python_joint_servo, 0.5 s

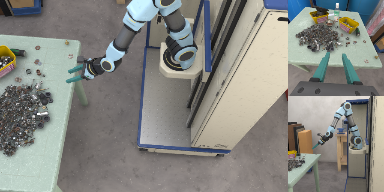R joints 67 13 8 138 55 -31 148, 323 -610 178, -1 -78 -63, -100 2 0, 38. Torso joints 523. Camera 1027 -285 1440, -45 0 -89, -7 100 4
arm.servo_j([1.171, 0.233, 0.132, 2.413, 0.967, -0.541, 2.588])
arm.gripper.move(0.038)
torso.move(0.523)

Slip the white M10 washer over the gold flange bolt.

arm.servo_j([1.528, 0.350, 0.160, 2.465, 0.434, -0.575, 2.893])
